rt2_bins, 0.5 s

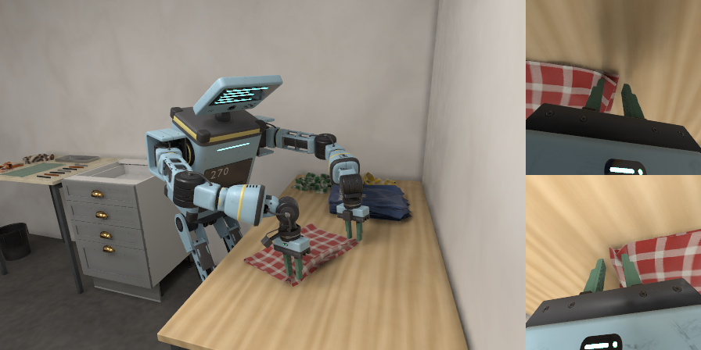R 635 -171 857, 11 -1 -99, -99 -1 -11, 30. L 638 170 852, 11 0 -99, 99 0 11, 31. Base. Camera 1231 -832 1448, -70 65 -29, 69 72 -5

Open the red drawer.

0 118 125 157 128 127 128 163 122 131 157 128 127 129 161 128 128 128
